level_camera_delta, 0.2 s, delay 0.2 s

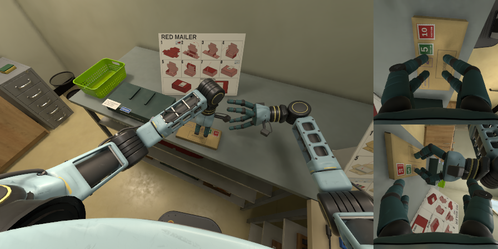R 178 466 374, -95 27 16, -28 -96 -3, 112, tips 18 -66 131, 19 66 131, -19 66 131, -19 -66 131. L 69 548 361, -3 100 1, -29 0 -96, 26, tips 19 21 131, 19 -21 131, -19 -21 131, -19 21 131. Base. Head 10 54. Camera 1394, 0 81 58, 100 0 0

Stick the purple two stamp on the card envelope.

R467500511500500500500t500500500i500499500m500500499r500501500 L434474504529503489501t500500500i500501500m500500500r500500500 B500500500
